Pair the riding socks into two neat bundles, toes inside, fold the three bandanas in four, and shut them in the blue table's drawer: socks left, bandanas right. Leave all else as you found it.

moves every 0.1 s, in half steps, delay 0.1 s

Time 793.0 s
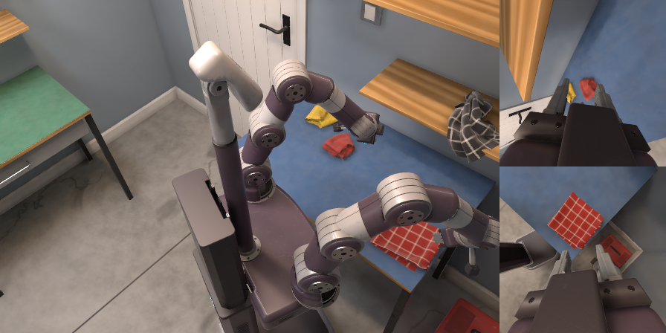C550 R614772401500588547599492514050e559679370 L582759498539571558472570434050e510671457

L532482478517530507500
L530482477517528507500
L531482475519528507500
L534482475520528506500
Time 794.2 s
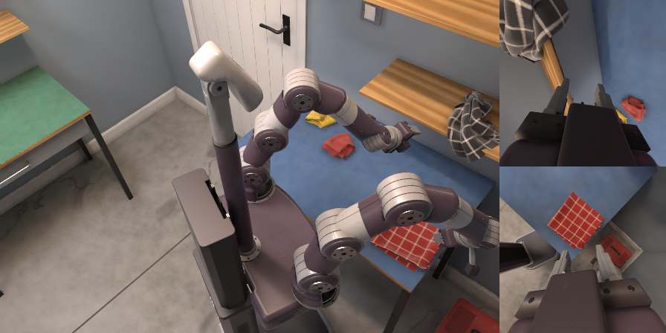C550 R614772401500588547599492514050e559679370 L606750479565554553437577499050e516673451

L536488462522528505500
L536488462522528505500
L535490459521528502500
L536492458521528502500
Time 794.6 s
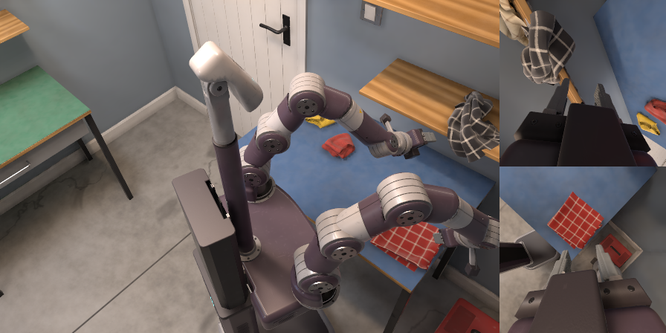C550 R614772401500588547599492514050e559679370 L615748471574549547436573525050e519675448

L534494457521528504500
L533494454521528502500
L531498453521528502500
L530498455521526502500
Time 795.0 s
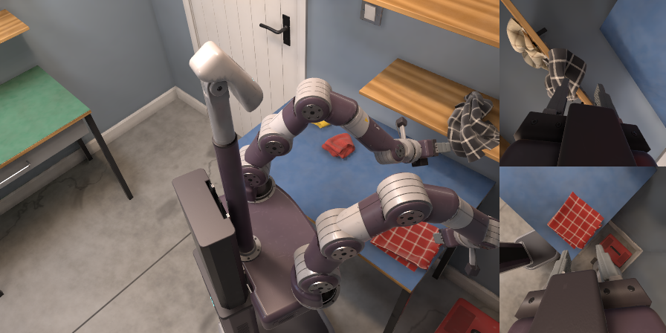C550 R614772401500588547599492514050e559679370 L623747461581544539442564549050e523678446

L528500458520524501500
L524500463517522502500
L519502472512518502500
L514500482509512500500
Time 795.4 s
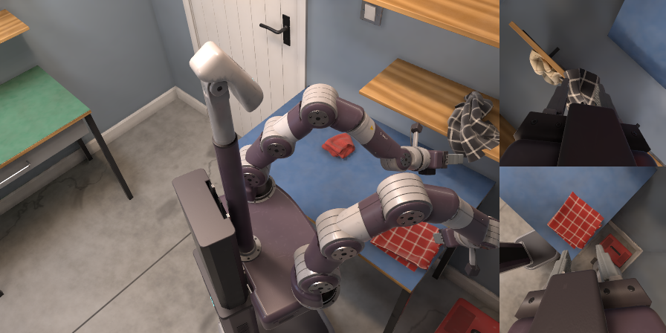C550 R614772401500588547599492514050e559679370 L629748453586541531449555566050e526680444

L505498494504506500500
L500498500
hold
hold
hold
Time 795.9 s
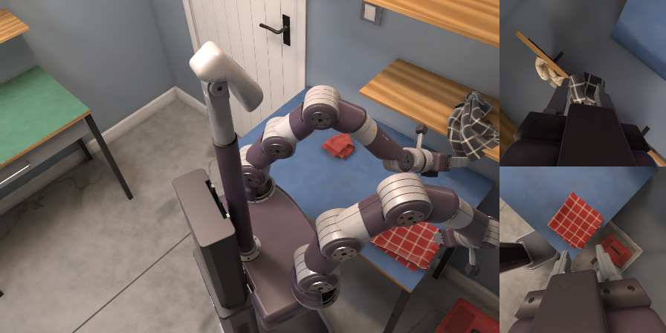C550 R614772401500588547599492515050e559679370 L630748452586541530451554568050e527681444

hold
L496498503
R496496503
L496498503
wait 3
L499498502500500500505
L503500504
